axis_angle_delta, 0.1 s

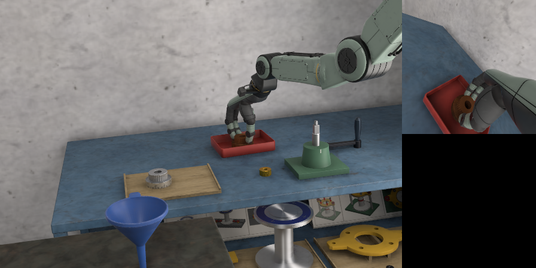R 737 334 40, 0 0 -100, 89 45 1, 43, tips 19 24 149, 31 85 150, 8 86 150, -13 52 67. Camera -846 583 584, 95 -7 -32, -10 -99 -6

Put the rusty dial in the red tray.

position: -0.1 0.0 1.2; rotation: -0.08 -1.00 0.00 0.4; gripper: 4.3; thumb: 0.0 0.0 0.0; index: 0.0 0.0 0.0; middle: 0.0 0.0 0.0; ring: 0.0 0.0 0.0
